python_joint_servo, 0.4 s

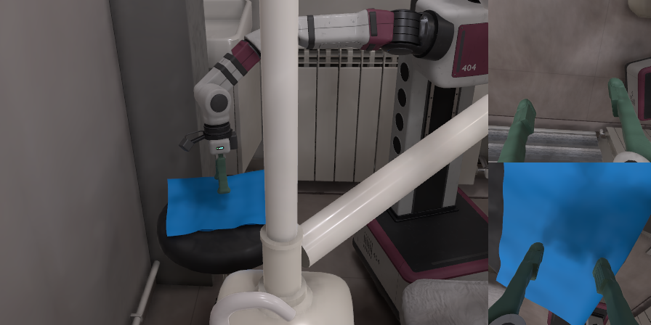R joints -57 87 50 -35 54 16, 114 -687 616, 15 -1 -99, -98 9 -15, 70. L joints 31 66 74 62 -112 -7, 412 569 703, 0 0 -100, 0 -100 0, 100. Torso joints 474. Camera 1366 -892 1446, -83 18 -52, 23 97 -4
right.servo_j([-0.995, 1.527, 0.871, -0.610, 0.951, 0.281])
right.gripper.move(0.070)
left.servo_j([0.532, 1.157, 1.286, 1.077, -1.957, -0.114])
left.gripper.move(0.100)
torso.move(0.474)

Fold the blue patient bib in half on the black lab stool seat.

right.servo_j([-1.068, 1.305, 0.767, -0.231, 1.022, -0.192])
right.gripper.move(0.040)
